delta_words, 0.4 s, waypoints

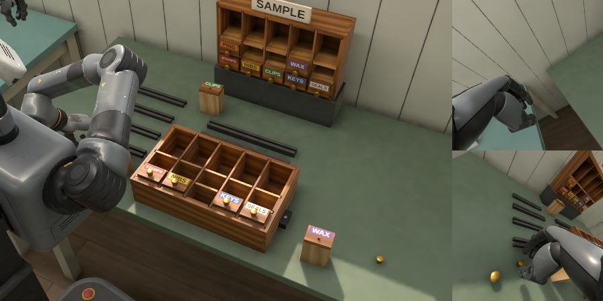R -433 1123 1081, 0 100 0, 83 0 56, 26, tips 17 26 123, 25 68 125, 6 69 124, -13 40 66. L -661 899 1405, 0 100 0, -34 0 -94, 20, tips 17 -29 124, 25 -65 125, 6 -65 124, -13 -40 66. Base. Camera 1164, 0 73 68, 100 0 0

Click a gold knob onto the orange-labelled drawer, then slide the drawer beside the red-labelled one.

R down 21 tipaway 0 close 9t500504500i500494500m500495501r500500501 L right 0 open 1t500501500i500500500m500500500r500500500 B500500500
